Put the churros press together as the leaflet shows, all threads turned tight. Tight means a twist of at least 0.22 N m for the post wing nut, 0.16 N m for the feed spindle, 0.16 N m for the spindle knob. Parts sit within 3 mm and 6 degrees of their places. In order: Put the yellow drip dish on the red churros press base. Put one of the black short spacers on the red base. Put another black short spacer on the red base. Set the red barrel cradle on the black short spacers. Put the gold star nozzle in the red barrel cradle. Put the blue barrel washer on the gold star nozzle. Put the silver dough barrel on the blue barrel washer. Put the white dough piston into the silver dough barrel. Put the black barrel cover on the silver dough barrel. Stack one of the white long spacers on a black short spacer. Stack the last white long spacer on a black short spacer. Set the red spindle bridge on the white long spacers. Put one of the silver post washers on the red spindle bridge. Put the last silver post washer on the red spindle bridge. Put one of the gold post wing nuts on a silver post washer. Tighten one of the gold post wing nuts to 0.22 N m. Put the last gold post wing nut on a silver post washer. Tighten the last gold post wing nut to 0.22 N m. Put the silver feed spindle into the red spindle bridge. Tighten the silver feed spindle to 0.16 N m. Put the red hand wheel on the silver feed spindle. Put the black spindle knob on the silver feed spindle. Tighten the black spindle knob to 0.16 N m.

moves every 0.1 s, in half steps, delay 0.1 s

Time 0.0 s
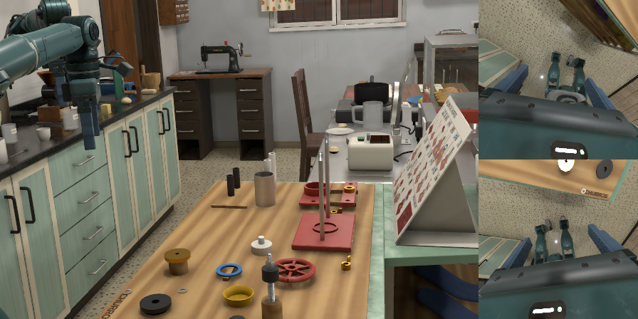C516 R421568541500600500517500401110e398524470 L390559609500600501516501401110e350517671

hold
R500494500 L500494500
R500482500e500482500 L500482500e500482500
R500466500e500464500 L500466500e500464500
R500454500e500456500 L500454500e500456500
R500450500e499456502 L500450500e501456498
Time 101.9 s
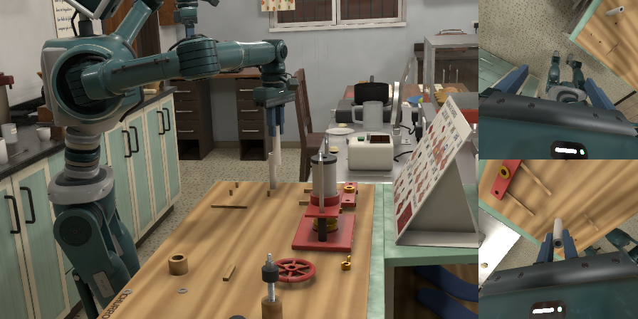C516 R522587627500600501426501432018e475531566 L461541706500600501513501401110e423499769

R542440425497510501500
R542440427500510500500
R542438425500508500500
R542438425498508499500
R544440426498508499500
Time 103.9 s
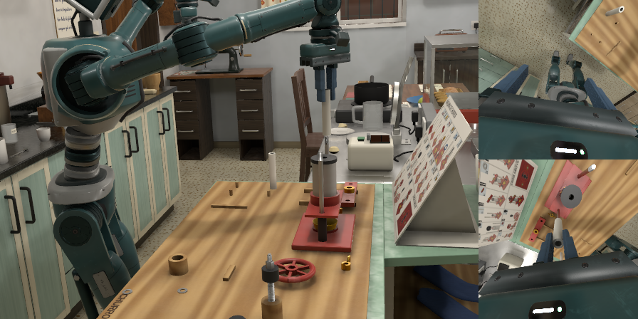C516 R547562586500600500415500447018e475525570 L461541706500600501513501401110e423499769

R500508500
hold
hold
hold
R499522502
R500546500
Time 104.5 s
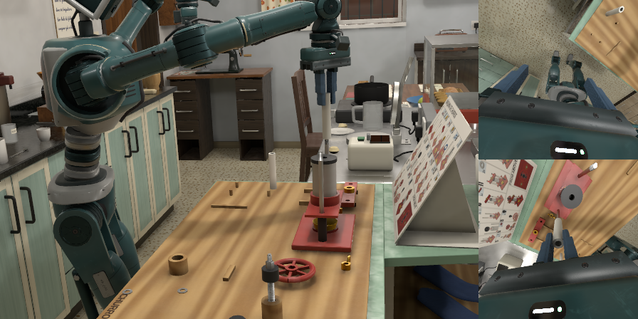C516 R547564586500600500415501447018e475526569 L461541706500600501513501401110e423499769

R501558498
R500558500
R499558502e495516487
R500560500e496516489
R500560500e498522490
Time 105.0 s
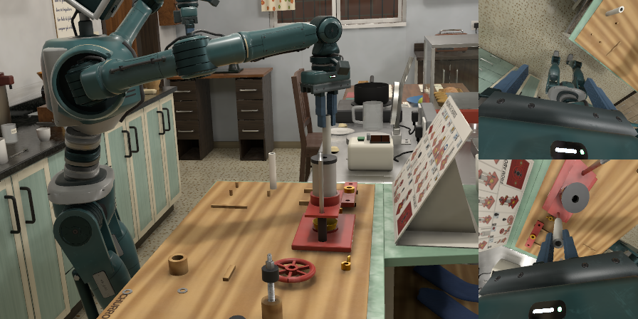C516 R547579586500600500415500447018e474532566 L461541706500600501513501401110e423499769

R500560500e500528491
R500556500
R500552500
R500540500
R500526500
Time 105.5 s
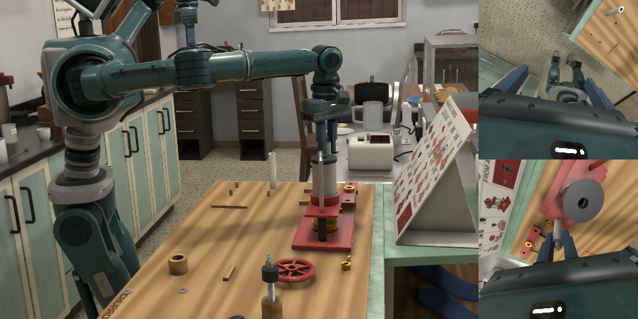C516 R547595586500600500415500447018e475539564 L461541706500600501513501401110e423499769

R500510500
hold
hold
R500502500500500500517
hold
